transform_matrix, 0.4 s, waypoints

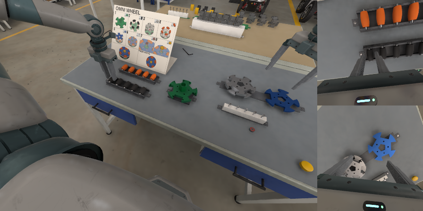R 778 -252 137, 0 0 -100, -70 -72 0, 128. L 510 526 40, 0 0 -100, 1 -100 0, 35. Base. Camera 122 35 524, 54 27 -80, 45 -89 0
right matrix: 0.718 -0.696 0.001 0.778 -0.696 -0.718 0.002 -0.252 -0.001 -0.003 -1.000 0.137; gripper: 0.128
left matrix: 1.000 0.010 -0.003 0.510 0.010 -1.000 -0.004 0.526 -0.003 0.004 -1.000 0.040; gripper: 0.035
base: 0.000 0.000 0.000

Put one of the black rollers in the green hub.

right matrix: 0.724 -0.690 -0.002 0.777 -0.690 -0.724 -0.004 -0.252 0.002 0.004 -1.000 0.137
left matrix: 1.000 0.001 -0.001 0.509 0.001 -1.000 -0.001 0.526 -0.001 0.001 -1.000 0.033; gripper: 0.000
base: -0.001 0.000 0.000
